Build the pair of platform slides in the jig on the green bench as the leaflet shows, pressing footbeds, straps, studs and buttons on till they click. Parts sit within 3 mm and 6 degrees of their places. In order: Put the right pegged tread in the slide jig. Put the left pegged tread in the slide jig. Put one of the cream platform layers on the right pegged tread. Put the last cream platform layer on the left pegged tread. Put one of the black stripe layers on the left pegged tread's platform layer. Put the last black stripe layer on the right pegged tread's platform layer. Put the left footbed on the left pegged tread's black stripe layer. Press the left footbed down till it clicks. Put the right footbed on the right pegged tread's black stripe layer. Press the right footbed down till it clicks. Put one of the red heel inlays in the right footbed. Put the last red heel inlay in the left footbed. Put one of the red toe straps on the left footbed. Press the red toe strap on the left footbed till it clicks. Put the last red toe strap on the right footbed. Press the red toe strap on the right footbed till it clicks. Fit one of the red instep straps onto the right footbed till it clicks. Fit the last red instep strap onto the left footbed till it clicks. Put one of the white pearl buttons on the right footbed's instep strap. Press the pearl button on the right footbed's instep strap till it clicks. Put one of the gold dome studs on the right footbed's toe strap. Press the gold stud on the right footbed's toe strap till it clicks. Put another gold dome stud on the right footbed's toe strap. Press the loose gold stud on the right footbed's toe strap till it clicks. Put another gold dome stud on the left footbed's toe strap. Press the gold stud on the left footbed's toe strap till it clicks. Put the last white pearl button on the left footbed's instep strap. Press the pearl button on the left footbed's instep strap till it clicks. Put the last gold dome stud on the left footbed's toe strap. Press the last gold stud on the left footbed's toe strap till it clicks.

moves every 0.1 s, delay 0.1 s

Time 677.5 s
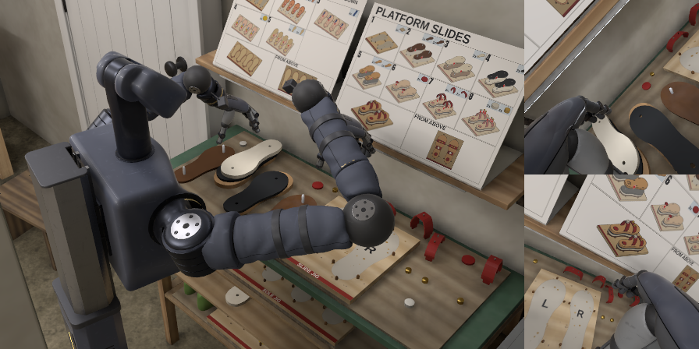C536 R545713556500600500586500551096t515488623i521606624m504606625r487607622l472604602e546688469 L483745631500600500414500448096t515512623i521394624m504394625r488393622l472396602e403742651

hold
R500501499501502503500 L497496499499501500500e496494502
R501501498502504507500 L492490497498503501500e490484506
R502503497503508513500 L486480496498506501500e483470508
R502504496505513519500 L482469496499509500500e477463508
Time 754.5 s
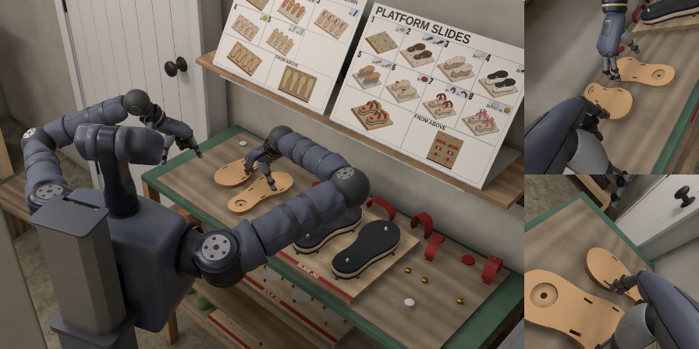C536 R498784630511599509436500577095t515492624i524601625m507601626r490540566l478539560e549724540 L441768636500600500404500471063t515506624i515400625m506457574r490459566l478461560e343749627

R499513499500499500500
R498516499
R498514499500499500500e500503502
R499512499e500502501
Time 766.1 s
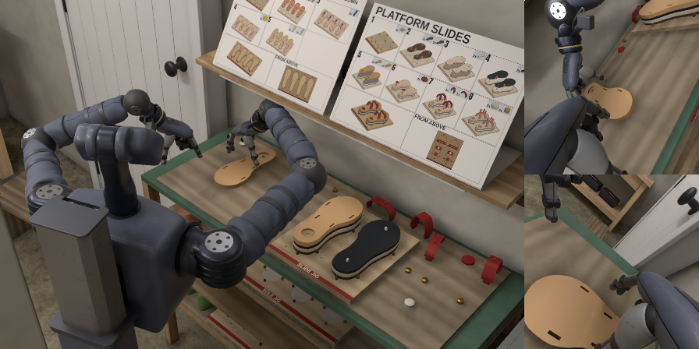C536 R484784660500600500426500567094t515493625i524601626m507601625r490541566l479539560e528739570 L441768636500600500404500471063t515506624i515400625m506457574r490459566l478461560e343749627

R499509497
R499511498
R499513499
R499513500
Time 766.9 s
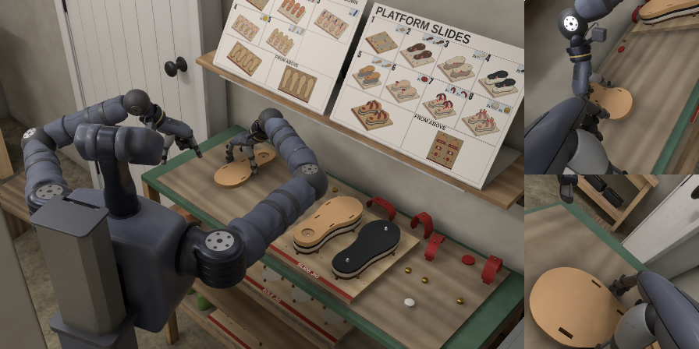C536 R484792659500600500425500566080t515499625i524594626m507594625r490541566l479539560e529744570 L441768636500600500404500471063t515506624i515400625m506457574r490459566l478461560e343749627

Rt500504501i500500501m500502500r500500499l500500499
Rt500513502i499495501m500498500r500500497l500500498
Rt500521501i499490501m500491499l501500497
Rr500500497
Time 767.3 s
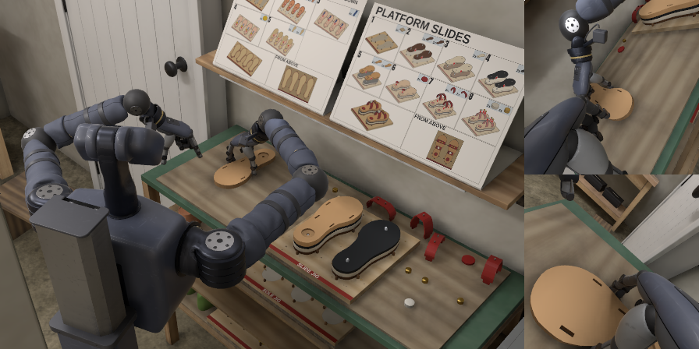C536 R484792659500600500425500566076t515502625i523595626m507592625r490540564l479539558e529744570 L441768636500600500404500471063t515506624i515400625m506457574r490459566l478461560e343749627

Rt501519499i500487500m500493499r500500497l501501497
hold
Ri499487500m500492500r500500497l500500498
Rt502519499i499486500m499491500r500500497l500500498
R500500499i499486500l500500498
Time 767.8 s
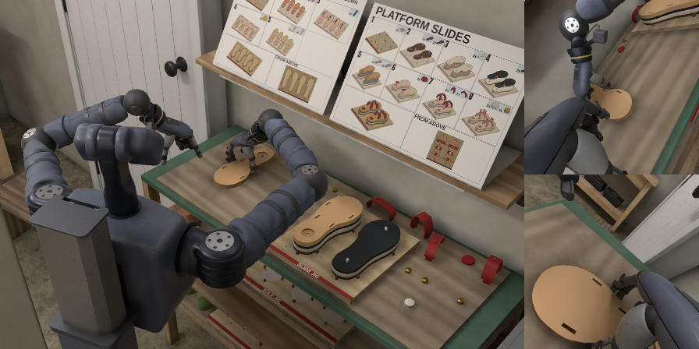C536 R484793659500600500425500566070t515506625i524592626m507588625r490540560l479539555e529744570 L441768636500600500404500471063t515506624i515400625m506457574r490459566l478461560e343749627

Rt502520498i499486500m500492499r500501497l500501498
Rt501518499i499488500m500494499l500501498
R500498500t501515499i500489500m500495499
R501496500t501513500i500491501m500496500r499501499l500501499
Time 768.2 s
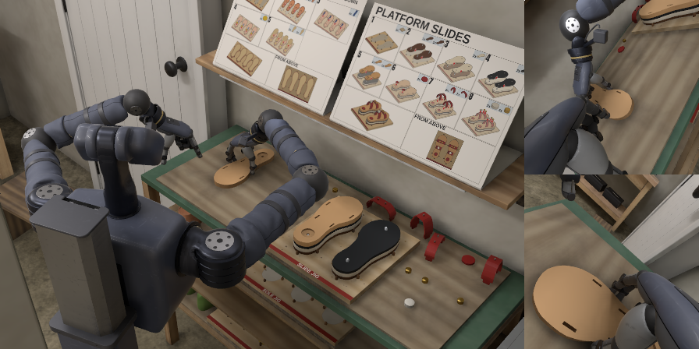C536 R484793659500600500425500566067t515507625i523591625m506586625r490541557l479540552e529744570 L441768636500600500404500471063t515506624i515400625m506457574r490459566l478461560e343749627

R502491498500502500500t501512500m500497500
R504486495500505500500t501511500i499492501m500498500r499501499l500501499
R509484488501510500500t501510500i499492500r500502499
R514485481501516499500t501509500e524479474
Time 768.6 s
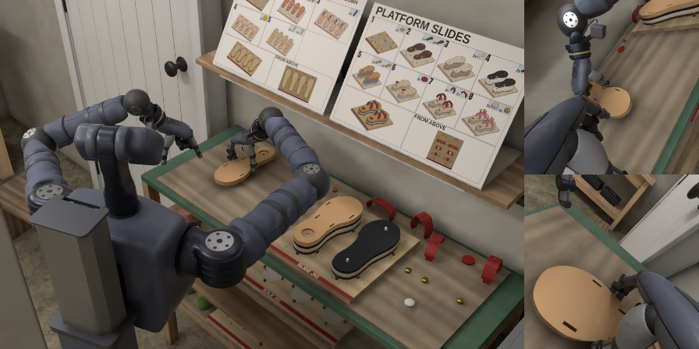C536 R485788657500600501428500570068t515506625i524591626m506587625r490542556l478542551e533741567 L441768636500600500404500471063t515506624i515400625m506457574r490459566l478461560e343749627

R520488474501522499500i500493500e527475468
R523490470501526499500m500498500e527475463
R525491468501527499500e523475463
R525490468500528499500t501509500e518478466
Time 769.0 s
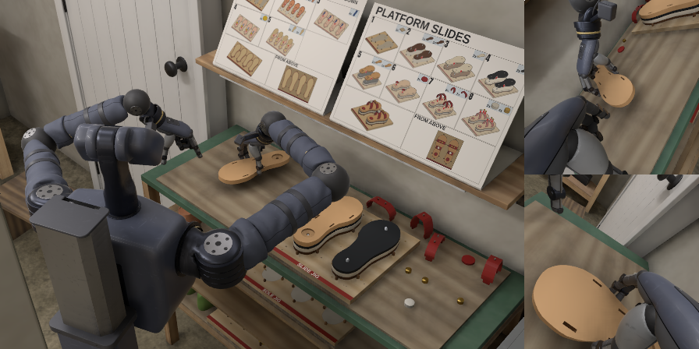C536 R494783646502600502456499590068t515506625i524591626m506587625r490543556l478542551e544730552 L441768636500600500404500471063t515506624i515400625m506457574r490459566l478461560e343749627

R525489469500528499500e514482469
R526488470499528499500i499493500e511484472
R526489469499528499500
R526490469498529499500
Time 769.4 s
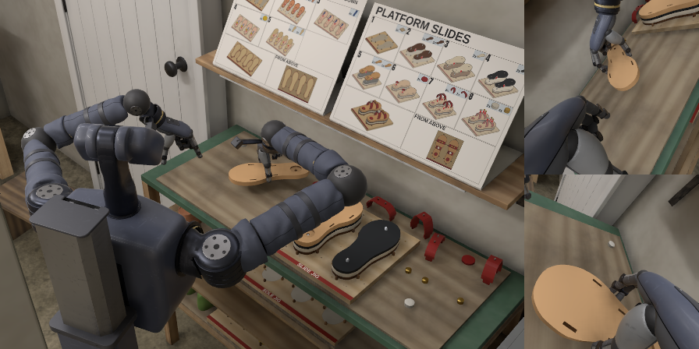C536 R505779632505600501496499600069t515506625i524591625m506587625r490543556l478542551e549723538 L441768636500600500404500471063t515506624i515400625m506457574r490459566l478461560e343749627

R527490469498529500500
R527491469498528500500
R527493469498528500500e504493480
R527494469499529500500e503493481
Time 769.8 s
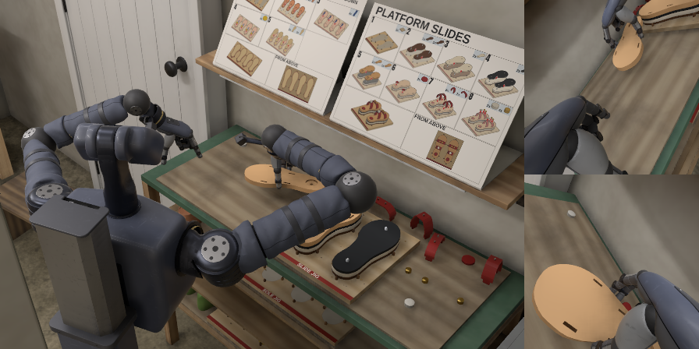C536 R517775618504600498537500593069t515505625i523591625m506587625r490543556l478542551e552721528 L441768636500600500404500471063t515506624i515400625m506457574r490459566l478461560e343749627

R527495468499529500500
R528495468499529501500
R528497468499529501500
R528498468500529501500
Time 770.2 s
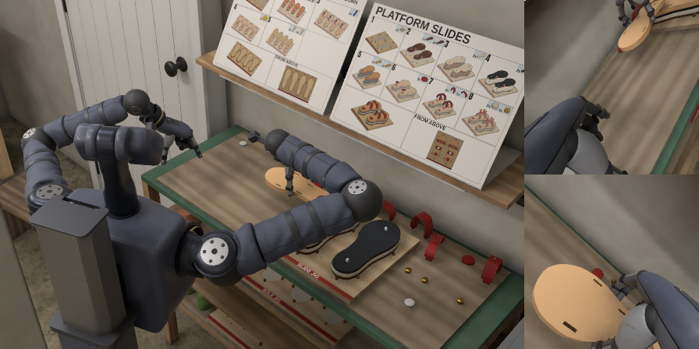C536 R528773605502600497573500568069t515505625i523591625m506587625r490543556l478542551e554721519 L441768636500600500404500471063t515506624i515400625m506457574r490459566l478461560e343749627

R527498468500529501500
R527498468500528501500e503502482
R528498468501528501500e503504480
R528498467501529501500e503506480
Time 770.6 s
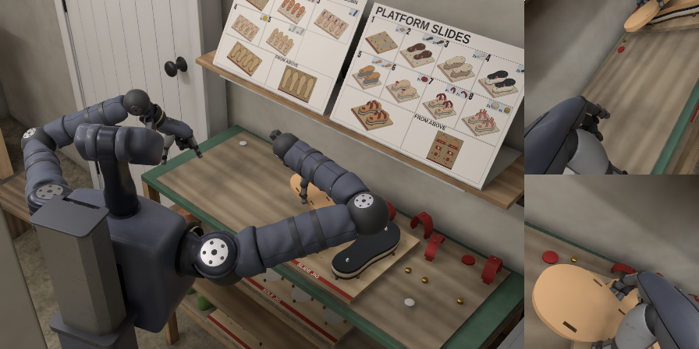C536 R540772591499600500595501532069t515505625i523591625m506587625r490543556l478542551e556723510 L441768636500600500404500471063t515506624i515400625m506457574r490459566l478461560e343749627

R527498467501529501500
R527498468501528500500
R527500468500529500500
R527501468500529500500
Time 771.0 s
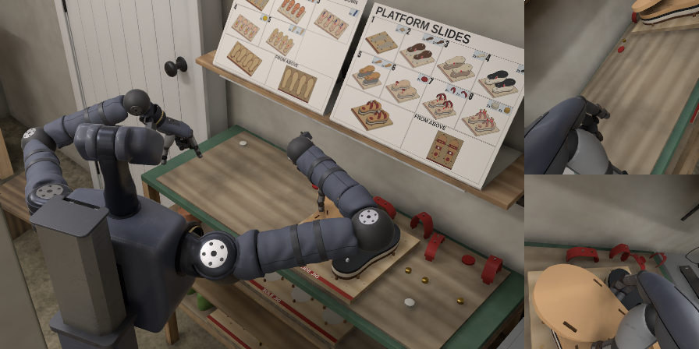C536 R552771577499600503600501491069t515505625i523591625m506587625r490543556l478542551e557727502 L441768636500600500404500471063t515506624i515400625m506457574r490459566l478461560e343749627

R527504469499529500500e499501486
R526506471498528500500e497491487
R523507475497525500500e496487492
R519508479497521500500e497490496
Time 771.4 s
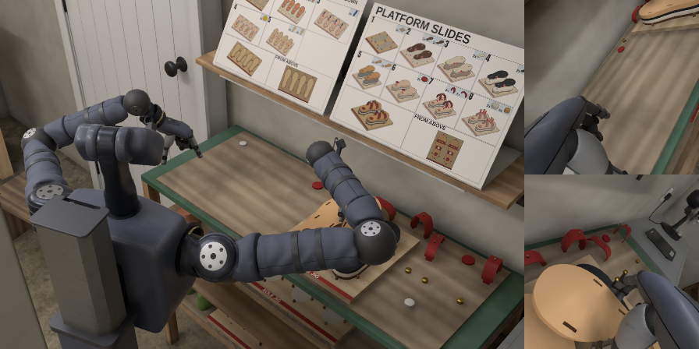C536 R563774564500600503587501450069t515505625i523591625m506587625r490543556l478542551e556726496 L441768636500600500404500471063t515506624i515400625m506457574r490459566l478461560e343749627

R513508485497515500500e499496497
R508508491498510500500e500499500
R504505496499505500500e500500501
Re500499500
